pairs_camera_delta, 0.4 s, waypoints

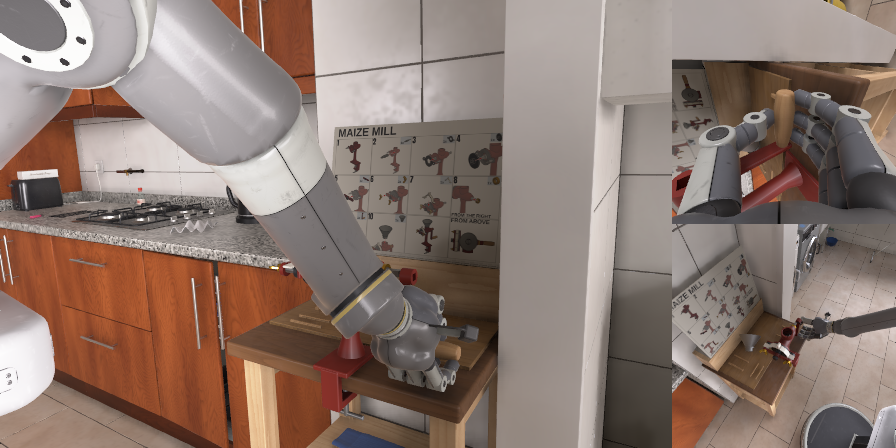R 155 196 749, 47 43 77, -28 90 -33, 20, tips 0 -23 175, 30 19 178, 0 20 178, -30 19 178. Base. Camera 389, -4 -98 -18

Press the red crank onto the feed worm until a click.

position x=-1 y=-2 z=+4 rotation rx=-0.6 ry=-0.1 rz=+0.3 grip=-15 thumb thumb_x=+0 thumb_y=+29 thumb_z=-13 index index_x=+0 index_y=-15 index_z=-6 middle middle_x=+0 middle_y=-18 middle_z=-7 ring ring_x=+0 ring_y=-17 ring_z=-7 | base forward=+0 left=+0 turn_left=+0.0
